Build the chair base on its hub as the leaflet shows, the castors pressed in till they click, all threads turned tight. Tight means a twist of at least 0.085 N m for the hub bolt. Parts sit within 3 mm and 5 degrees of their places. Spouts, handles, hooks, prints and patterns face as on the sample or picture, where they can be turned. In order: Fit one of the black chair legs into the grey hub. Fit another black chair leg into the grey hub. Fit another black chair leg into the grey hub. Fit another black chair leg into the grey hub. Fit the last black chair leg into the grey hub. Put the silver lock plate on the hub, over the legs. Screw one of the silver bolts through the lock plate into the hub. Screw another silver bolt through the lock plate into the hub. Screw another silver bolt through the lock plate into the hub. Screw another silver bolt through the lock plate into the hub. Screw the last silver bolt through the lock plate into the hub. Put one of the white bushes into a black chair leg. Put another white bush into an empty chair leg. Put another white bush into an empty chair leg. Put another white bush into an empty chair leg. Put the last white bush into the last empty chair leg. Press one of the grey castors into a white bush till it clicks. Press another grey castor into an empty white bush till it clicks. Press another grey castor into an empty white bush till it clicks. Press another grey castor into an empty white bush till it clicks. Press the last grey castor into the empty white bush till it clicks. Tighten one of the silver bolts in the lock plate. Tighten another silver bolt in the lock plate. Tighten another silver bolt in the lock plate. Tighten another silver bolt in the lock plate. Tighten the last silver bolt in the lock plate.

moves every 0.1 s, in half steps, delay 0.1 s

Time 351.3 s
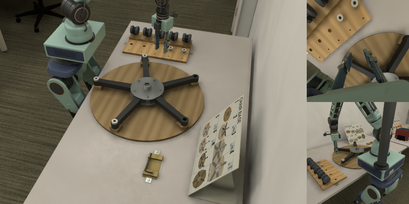C544 R517750613500600499578500437044e456619630

R549510606
R549520603e517544556
R542538592
R533558572
R523562547
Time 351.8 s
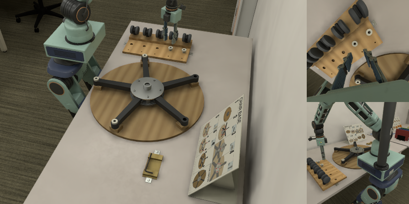C544 R529756640500600499578500438044e460630645

R512550522
R504530505
R501514498
hold
hold
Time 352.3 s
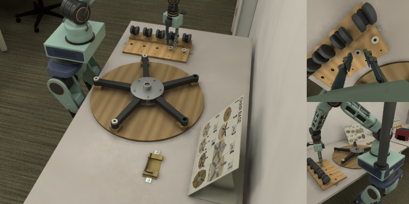C544 R531766645500600500578500438044e465638649

hold
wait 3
R500512500500500500492
R498522499
R499522497
R499516497
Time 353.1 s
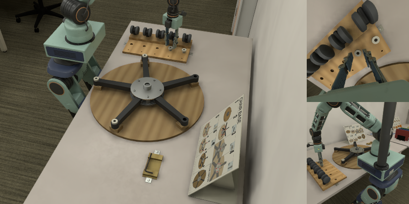C544 R531768645500600500578500437036e466639649

hold
hold
R500500500500500500476
hold
hold
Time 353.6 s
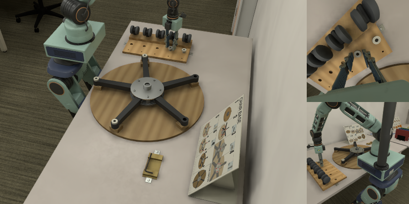C544 R531770644500600500578500437035e467640649

hold
hold
hold
hold
hold
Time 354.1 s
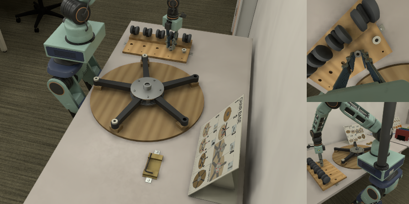C544 R531770644500600500578500437024e467640649

R500486500
R500470500
R500450496
R500436488
R501422465
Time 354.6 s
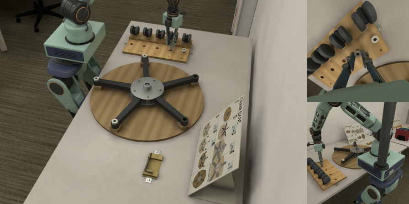C544 R531764644501600500578500438024e465636648

R501420437
R504438411
R506460395
R506480388
R505492386
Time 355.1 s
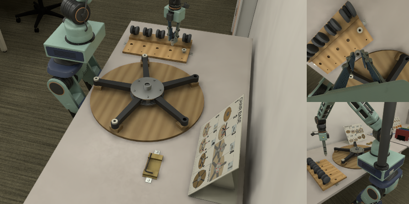C544 R532747625501600501578500437024e461626637

R505498386
R505500386
R505500386e529506457
R506500384e530510455
R505500386e529512450
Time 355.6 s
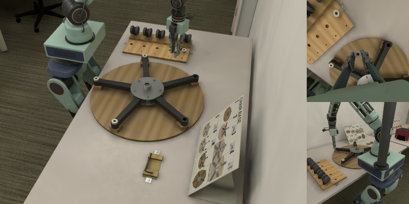C544 R533745594500600501578500437024e468625624

R505502386
R506500384
R505500386
R505500386
R506500384
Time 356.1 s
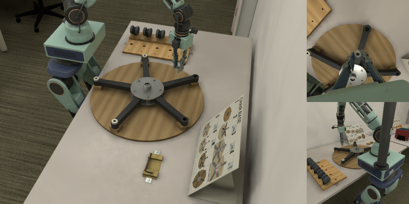C544 R535746562500600500578500438024e476630608

R505500386
R504500384
R504500384
R505502386
R507502387
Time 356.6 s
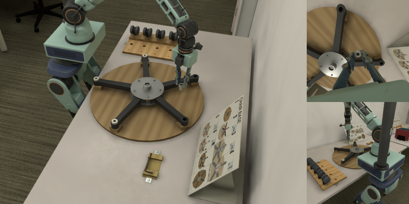C544 R537745530500600500578500437024e483638589

R507504387
R504510392
R504516403
R503522431
R502524459
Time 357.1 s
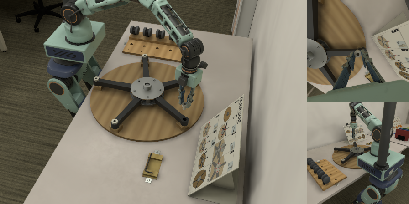C544 R538748500500600500578501437024e486654566

R503516483
hold
hold
hold
R500500500
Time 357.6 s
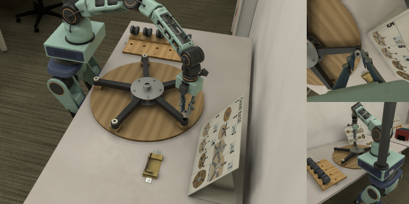C544 R539751495500600500578500437024e486658562

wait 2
R498512499
R497520498
R498522499
R500516500
R502512501
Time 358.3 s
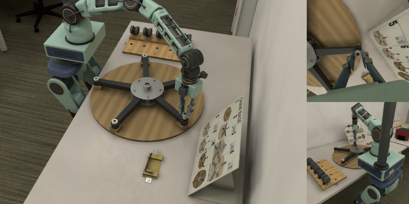C544 R538754495500600500578500437024e486660561

R500510500
R500508500
hold
hold
R500500500
R500490500
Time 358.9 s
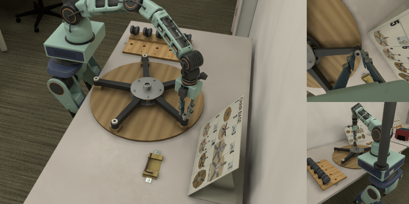C544 R538756495500600500578500437024e486660561

R500480500
R500476500e501494506
R502484501
hold
hold
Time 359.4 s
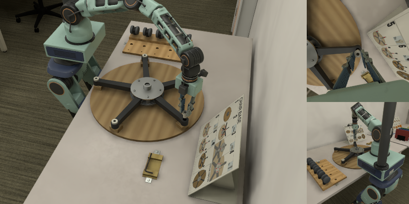C544 R538752495500600500578500437024e486659562

R499500497
hold
hold
hold
R500510500
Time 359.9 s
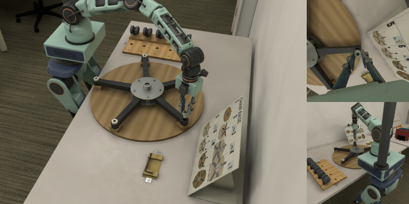C544 R538751495500600500578500437024e486659562

R498518499
R498520499
R500514500
R502512501
R500510500
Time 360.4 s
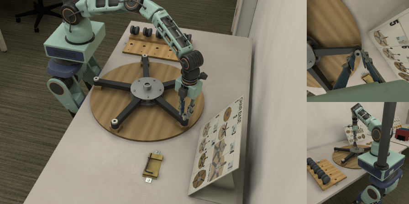C544 R538755494500600500578500437024e487661561

R500508500
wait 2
R500500500
R500490500
R500480500
R500474500
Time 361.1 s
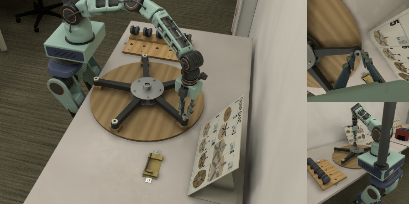C544 R538755494500600500578500437024e487660561

R500484500
R500494500
hold
hold
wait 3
R502510501
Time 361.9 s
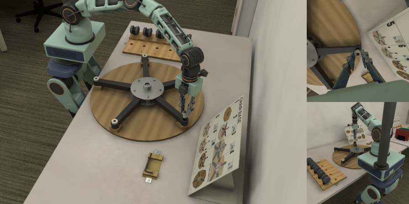C544 R538751494500600500578500437024e486659562

R502518501
R500520500
R500514500
R500512500
R500510500
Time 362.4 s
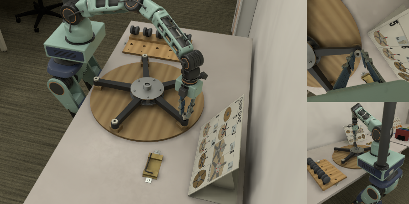C544 R538755495500600500578500437024e487661561

R500508500
hold
hold
R500500500
R500490500
R500480500
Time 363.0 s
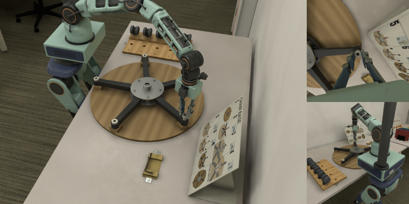C544 R538756495500600500578500437024e487661561

R500474500
R500484500
R500494500
hold
hold
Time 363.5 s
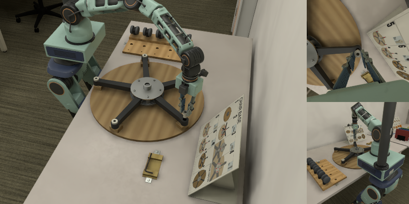C544 R538751495500600500578500438024e486659562

hold
R500500500
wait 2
R500510500
R500520500
R500520500
R500514500
R500512500
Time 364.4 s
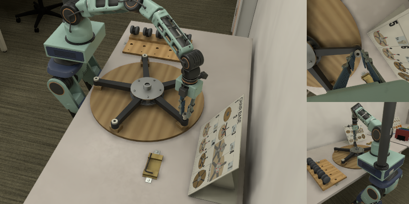C544 R538755495500600500578500437024e486660561

R500512500
hold
hold
R500498500
R500490500
R500480500
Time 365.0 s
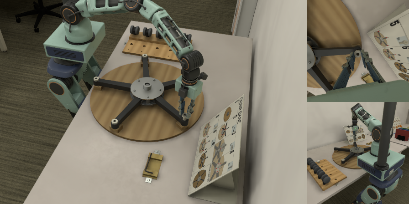C544 R538756495500600500578500437024e487661561

R500476500
R501484498
R500494500
R500498500
hold
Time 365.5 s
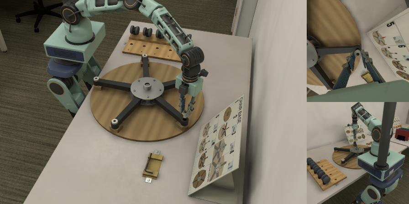C544 R538751495500600500578500437024e486659562

hold
hold
hold
R500510500
R500520500
R500522500
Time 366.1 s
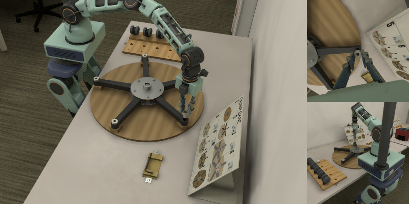C544 R538752495500600500578500437024e486659561

R500514500
R500510500
R500510500
R500508500
hold
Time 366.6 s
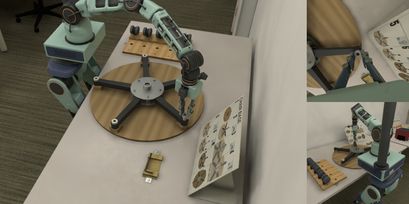C544 R538756495500600500578500437024e486661561

hold
R500500500
R500490500
R502480501
R502474501
R500484500
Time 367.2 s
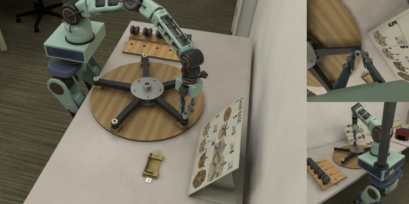C544 R539753495500600500578500437024e486660561

R500494500
hold
hold
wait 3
R500510500
R500518500
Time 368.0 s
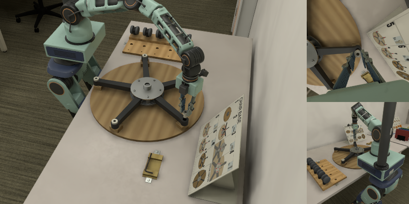C544 R539751495500600500578500437024e486659561

R500520500
R500514500
R500512500
R500512500
hold
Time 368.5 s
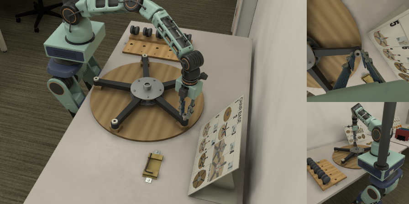C544 R538756495500600500578500437024e486661561

hold
R500500500
R500490500
R500480500
R500474500
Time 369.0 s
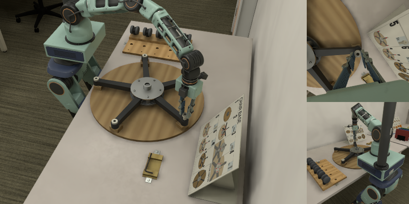C544 R538754495500600500578500437024e486660561

R500484500
R500494500
hold
R500500500
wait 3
R500510500
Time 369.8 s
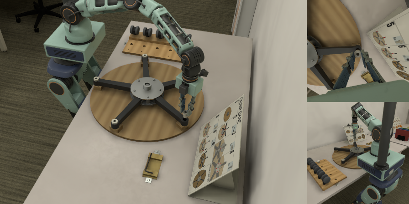C544 R538751495500600500578500437024e486659561

R500518500
R500520500
R501514503
R502512501
R502510501
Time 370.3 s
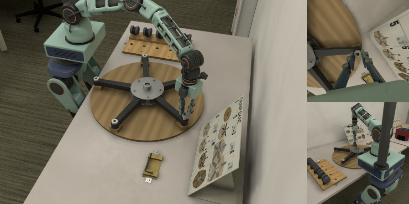C544 R538755495500600500578500437024e486660561

R500506500
R500504500
hold
hold
R500514500e507510504
R500522500
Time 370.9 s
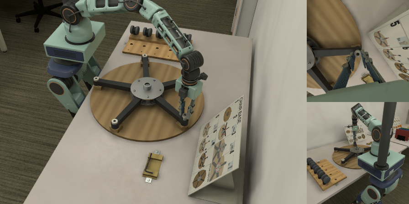C544 R539756495500600500578500437024e486661561

R500528500
R500532500
R500536500
R500536500
R500534500
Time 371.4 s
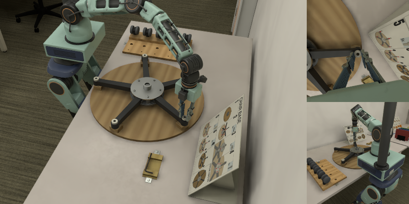C544 R538760495501600500578499437024e488663561

R500534500
hold
R500530500
R500518500
R500506500
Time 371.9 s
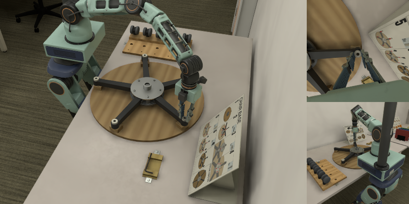C544 R538761495501600500578499437024e488664561

R500504500
R500502500
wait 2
R500502500500500500515
hold
R500502500
